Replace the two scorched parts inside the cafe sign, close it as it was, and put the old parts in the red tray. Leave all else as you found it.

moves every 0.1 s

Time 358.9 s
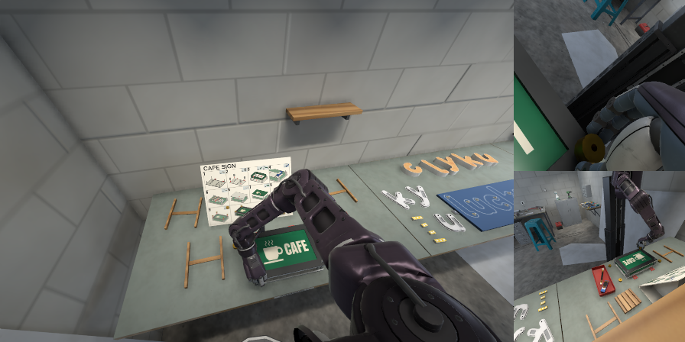C542 R504675305500600500548500412026t512520604i520558606m505558605r492534554l482533548e533581321 E472542

R498499499501444500500i500494500m500495500
R498500498501460500500t500501500i500498500m500499500
R498500499500478500500t501505499i499496499m500498499r500501499l500500499
R499500499500491499500t501510498i499493498m500496498r500500498l500500498
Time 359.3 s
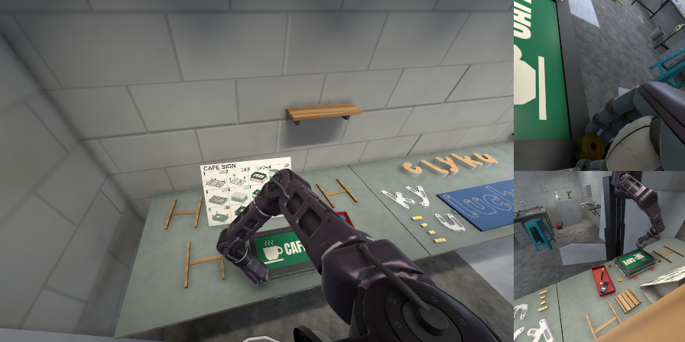C542 R504675305500600500589500455021t513522604i520556606m505554606r492534555l482533550e522580321 E472542

Rt501512497i499492497m500495497r500500497l501500498
Rt500511497l501500498
R499499499500500500500t500512496i498491497m500494498r500500498l501501498
R499499499500504500500t500512497r500500498
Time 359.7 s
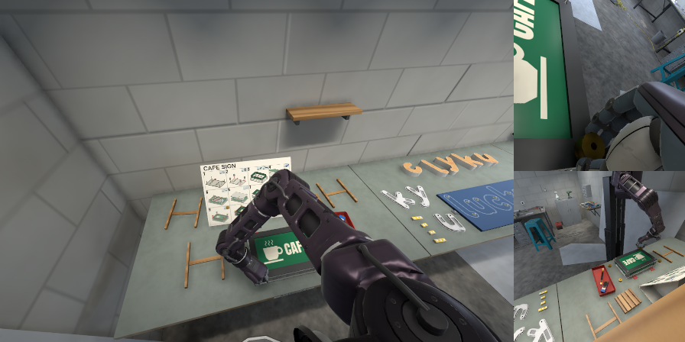C542 R504675305500600500590500455019t513523604i520555605m505554605r492534552l483533547e521580320 E472542

R499499499500523500500r500500498l500500498
R499500499500545500500
R499500499500556500500r499500498l500500498
R499499498500558501500
